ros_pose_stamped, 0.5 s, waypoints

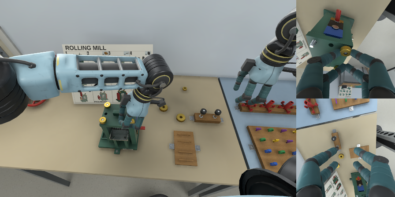R 331 -400 1129, 1 0 -100, -86 50 0, 36, tips 19 -26 131, 19 26 131, -19 26 131, -19 -26 131. L 386 -19 1050, 3 44 -90, -100 6 0, 16, tips 18 16 129, 19 -16 130, -19 -4 128, -19 5 127. Base. Camera 125 -22 1487, 60 -17 -78, -28 -96 0
right_pose: {position: {x: 0.3311, y: -0.4000, z: 1.1293}, orientation: {x: -0.499, y: 0.867, z: 0.000, w: 0.004}}
right_gripper: {position: 0.0355}
right_thumb: {thumb_x: 0.0185, thumb_y: -0.0261, thumb_z: 0.1313}
right_index: {index_x: 0.0186, index_y: 0.0257, index_z: 0.1312}
right_middle: {middle_x: -0.0186, middle_y: 0.0259, middle_z: 0.1312}
right_ring: {ring_x: -0.0186, ring_y: -0.0260, ring_z: 0.1312}
left_pose: {position: {x: 0.3861, y: -0.0190, z: 1.0497}, orientation: {x: -0.669, y: 0.709, z: 0.153, w: 0.164}}
left_gripper: {position: 0.0156}
left_thumb: {thumb_x: 0.0183, thumb_y: 0.0159, thumb_z: 0.1293}
left_index: {index_x: 0.0186, index_y: -0.0160, index_z: 0.1303}
left_middle: {middle_x: -0.0186, middle_y: -0.0044, middle_z: 0.1276}
left_ring: {ring_x: -0.0186, ring_y: 0.0046, ring_z: 0.1274}
base: {forward: 0.0000, left: 0.0000, turn_left: 0.000}

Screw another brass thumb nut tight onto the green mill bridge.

right_pose: {position: {x: 0.3312, y: -0.4007, z: 1.1290}, orientation: {x: -0.499, y: 0.867, z: 0.000, w: 0.004}}
right_gripper: {position: 0.0356}
right_index: {index_x: 0.0186, index_y: 0.0258, index_z: 0.1312}
right_middle: {middle_x: -0.0186, middle_y: 0.0257, middle_z: 0.1312}
right_ring: {ring_x: -0.0186, ring_y: -0.0262, ring_z: 0.1311}
left_pose: {position: {x: 0.3936, y: -0.0240, z: 1.0504}, orientation: {x: -0.467, y: 0.855, z: 0.106, w: 0.199}}
left_gripper: {position: 0.0007}
left_thumb: {thumb_x: 0.0183, thumb_y: -0.0152, thumb_z: 0.1113}
left_index: {index_x: 0.0186, index_y: 0.0310, index_z: 0.0898}
left_middle: {middle_x: -0.0186, middle_y: 0.0329, middle_z: 0.0916}
left_ring: {ring_x: -0.0186, ring_y: -0.0327, ring_z: 0.0921}
